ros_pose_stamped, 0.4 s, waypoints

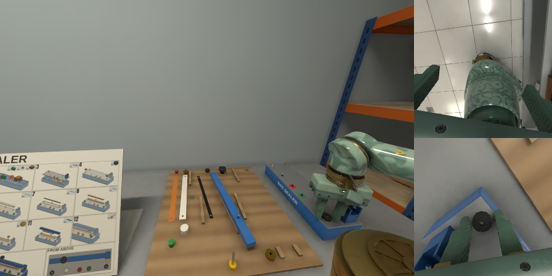R 179 -527 72, 0 0 -100, 90 44 0, 31. L 330 350 63, -7 -1 -100, 49 -87 -3, 110. Base. Head -46 20. Camera 221 -67 424, 65 -67 -35, -72 -70 0
right_pose: {position: {x: 0.1786, y: -0.5269, z: 0.0723}, orientation: {x: 0.531, y: 0.847, z: 0.001, w: 0.001}}
right_gripper: {position: 0.0312}
left_pose: {position: {x: 0.3299, y: 0.3497, z: 0.0626}, orientation: {x: -0.966, y: -0.255, z: 0.036, w: 0.006}}
left_gripper: {position: 0.1100}
base: {forward: 0.0000, left: 0.0000, turn_left: 0.000}
head: {pan: -0.800, tilt: 0.355}

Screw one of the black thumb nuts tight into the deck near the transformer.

right_pose: {position: {x: 0.1774, y: -0.5268, z: 0.0720}, orientation: {x: 0.531, y: 0.847, z: 0.000, w: 0.005}}
right_gripper: {position: 0.0002}
left_pose: {position: {x: 0.3300, y: 0.3498, z: 0.0626}, orientation: {x: -0.966, y: -0.255, z: 0.035, w: 0.007}}
base: {forward: 0.0000, left: -0.0001, turn_left: 0.000}
